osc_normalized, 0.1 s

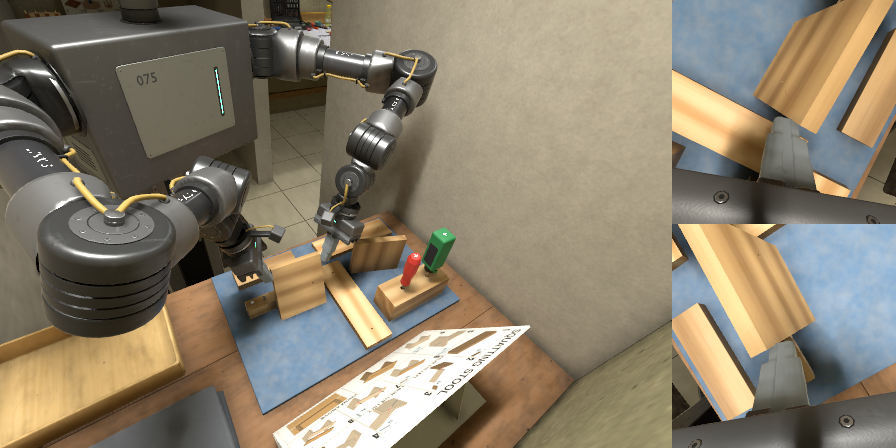R 369 -44 143, 24 27 -93, 74 -67 0, 0. L 434 93 144, -5 -36 -93, -99 13 0, 0. Base. Camera 712 -336 723, -38 63 -68, 81 58 9

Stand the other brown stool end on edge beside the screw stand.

[0.008, -0.006, 0.004, 0.000, 0.000, 0.000, 1.00, 0.008, -0.006, 0.006, 0.000, 0.000, 0.000, 1.00, 0.000, 0.000, 0.000]
